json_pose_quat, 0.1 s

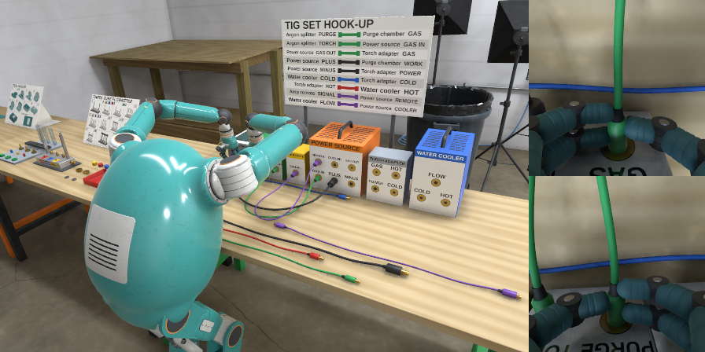R 580 19 52, 14 1 -99, -1 100 1, 7, tips 0 -14 130, 12 8 130, -12 11 131. L 581 177 48, 11 0 -99, 6 100 0, 7, tips 0 14 129, 12 -10 130, -12 -11 131. Base. Camera -658 -833 762, 74 50 -44, 53 -84 -7
{"right": {"position": [0.580, 0.019, 0.052], "rotation": [0.070, -0.002, 0.998, 0.003], "gripper": 0.007, "thumb": [0.000, -0.014, 0.130], "index": [0.012, 0.008, 0.130], "middle": [-0.012, 0.011, 0.131]}, "left": {"position": [0.581, 0.177, 0.048], "rotation": [0.056, 0.028, 0.998, 0.000], "gripper": 0.007, "thumb": [0.000, 0.014, 0.129], "index": [0.012, -0.010, 0.130], "middle": [-0.012, -0.011, 0.131]}, "base": [0.000, 0.000, 0.000]}

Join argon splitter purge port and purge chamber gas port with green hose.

{"right": {"gripper": 0.018, "thumb": [0.000, -0.022, 0.129], "index": [0.012, 0.021, 0.130], "middle": [-0.012, 0.021, 0.130]}, "left": {"position": [0.579, 0.177, 0.049], "gripper": 0.019, "thumb": [0.000, 0.023, 0.131], "index": [0.012, -0.022, 0.131], "middle": [-0.012, -0.021, 0.130]}}
